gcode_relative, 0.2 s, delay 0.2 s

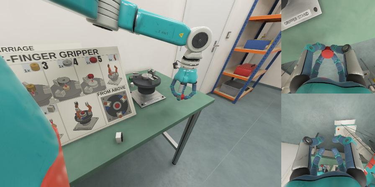R 399 -325 322, 0 0 -100, -67 75 0, 33, tips 0 -23 123, 23 0 123, 0 23 123, -23 0 123. L 509 175 80, 0 0 -100, 98 18 0, 25, tips 0 17 122, 19 0 123, 0 -21 123, -20 0 122. Base. Head 44 33. Camera 141 62 314, 60 58 -55, 70 -72 0

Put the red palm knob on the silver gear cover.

T1 G91 G1 X0.0 Y0.0 Z0.0 A0.0 B0.0 C0.0 S32.7
T2 G91 G1 X-1.7 Y19.4 Z36.6 A0.0 B-0.1 C13.0 S9.9
